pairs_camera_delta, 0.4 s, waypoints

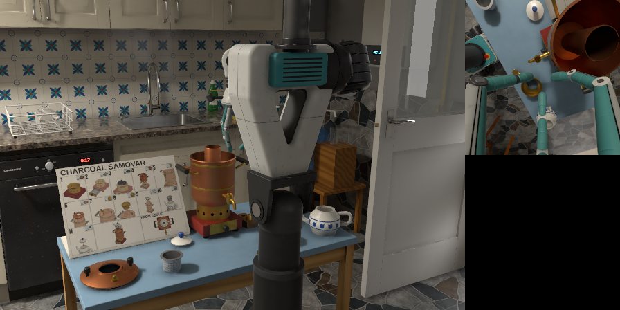R 4 -26 1559, -2 96 27, 41 -24 88, 35, tips 0 -25 198, 20 11 197, -20 11 197. Base. Camera 698, 1 -97 -25

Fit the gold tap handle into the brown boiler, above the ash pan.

position x=+60 y=+162 z=-41 rotation rx=-0.3 ry=-10.3 rz=-3.5 grip=+13 thumb thumb_x=+0 thumb_y=-5 thumb_z=+1 index index_x=+6 index_y=+4 index_z=+2 middle middle_x=-6 middle_y=+4 middle_z=+2 | base forward=+0 left=+0 turn_left=+0.0
